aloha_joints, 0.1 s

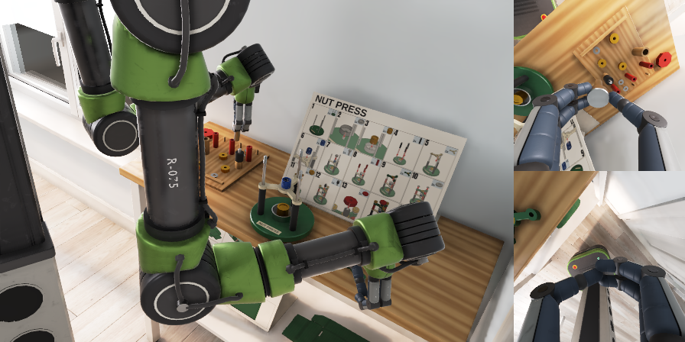R joints 18 -7 108 41 -99 96, 422 -255 120, 0 0 -100, -28 -96 0, 0, tips 0 -4 128, 12 4 130, -12 5 130. L joints 0 0 110 -48 -90 -119, 484 332 196, 4 19 -98, 31 93 19, 22, tips 0 20 145, 12 -19 146, -12 -19 147. Torso joints 771. Base. Camera -88 -629 770, 47 70 -55, 85 -52 7
[0.006, 0.000, 1.928, -0.838, -1.568, -2.069, 0.18, 0.000, 0.020, 0.145, 0.012, -0.019, 0.146, -0.012, -0.019, 0.147, 0.310, -0.122, 1.882, 0.712, -1.726, 1.674, 0.00, 0.000, -0.004, 0.128, 0.012, 0.004, 0.130, -0.012, 0.005, 0.130, 0.771, 0.000, 0.000, 0.000]

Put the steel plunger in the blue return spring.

[-0.117, 0.014, 1.999, -0.778, -1.641, -2.132, 0.06, 0.000, -0.001, 0.136, 0.012, -0.004, 0.140, -0.012, -0.001, 0.140, 0.311, -0.122, 1.882, 0.713, -1.726, 1.673, 0.00, 0.000, -0.004, 0.128, 0.012, 0.004, 0.130, -0.012, 0.005, 0.130, 0.771, 0.000, 0.000, 0.000]
